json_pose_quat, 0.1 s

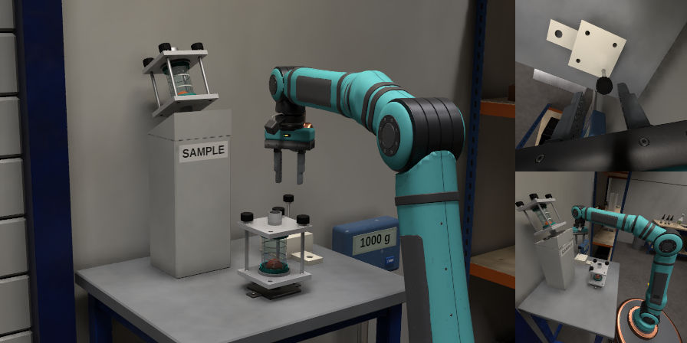R 750 66 175, 0 0 -100, 55 83 0, 42. Camera -888 584 529, 95 -25 -19, -26 -97 1
{"arm": {"position": [0.750, 0.066, 0.175], "rotation": [0.000, 0.287, 0.958, -0.002], "gripper": 0.042}}

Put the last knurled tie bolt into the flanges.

{"arm": {"position": [0.758, 0.066, 0.168], "rotation": [0.000, 0.241, 0.971, -0.001]}}
